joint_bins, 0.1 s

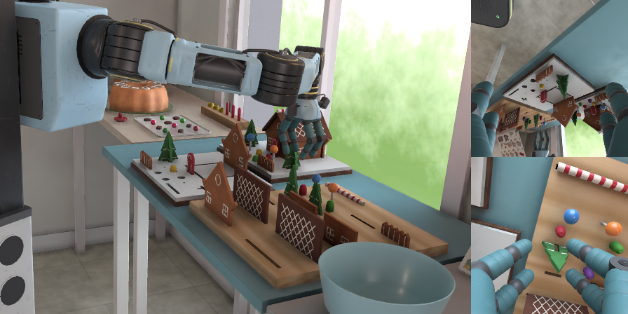R joints 75 59 -74 79 -98 91 -57, 529 -380 952, 0 1 -100, -24 -97 -1, 34, tips 19 -25 131, 19 25 131, -19 26 131, -19 -25 131. L joints 116 83 -111 124 -66 66 51, 414 219 1057, 16 -51 -85, 97 25 3, 112, tips 19 66 131, 19 -66 131, -19 -66 131, -19 66 131. Torso joints 720. Base. Camera -769 -978 1352, 82 49 -29, 53 -85 6

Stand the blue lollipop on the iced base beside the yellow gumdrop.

124 126 127 122 127 123 122 79 128 128 128 128 128 128 128 128 128 128 128 128 128 128 128 128 128 128 128 255 128 128 128 128 128 128 128 128 128 128 128 128 128 128 128 128
